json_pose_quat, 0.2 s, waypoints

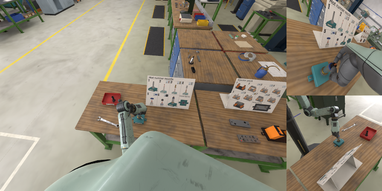R 300 -445 121, 1 0 -100, -48 -88 0, 5, tips 22 38 128, 24 70 131, 8 54 76, -13 51 68. Base. Head -62 52. Camera 64 -67 926, 29 -54 -79, -88 -47 0
{"arm": {"position": [0.300, -0.445, 0.121], "rotation": [0.000, -0.968, 0.250, -0.004], "gripper": 0.005, "thumb": [0.022, 0.038, 0.128], "index": [0.024, 0.070, 0.131], "middle": [0.008, 0.054, 0.076], "ring": [-0.013, 0.051, 0.068]}, "base": [0.000, 0.000, 0.000], "head": [-1.083, 0.906]}

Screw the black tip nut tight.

{"arm": {"position": [0.302, -0.442, 0.120], "rotation": [0.002, -0.909, 0.416, 0.001], "gripper": 0.000, "thumb": [0.023, 0.042, 0.126], "index": [0.025, 0.062, 0.127], "middle": [0.008, 0.053, 0.077]}, "head": [-1.076, 0.907]}
